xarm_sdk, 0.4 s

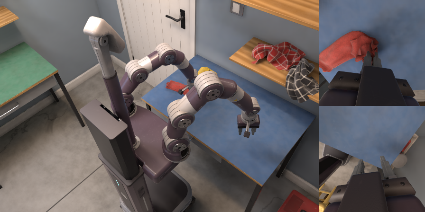R 378 -362 952, 14 1 -99, 63 -78 8, 50. L 494 70 796, 15 8 -98, -46 -87 -15, 9. Base. Camera -384 -659 2066, 41 51 -76, 70 -71 -9
right.set_servo_cartesian([378.0, -362.2, 951.7, 175.3, -6.4, 39.4])
right.set_gripper_position(449)
left.set_servo_cartesian([494.0, 70.0, 796.0, -171.6, -5.5, -28.7])
left.set_gripper_position(77)
base.move(0.0, 0.0, 0.0)

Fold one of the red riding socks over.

right.set_servo_cartesian([377.9, -362.4, 951.6, 175.3, -6.4, 39.4])
left.set_servo_cartesian([494.5, 73.6, 806.6, -172.1, -5.8, -26.4])
left.set_gripper_position(72)
base.move(0.2, 0.0, 0.0)
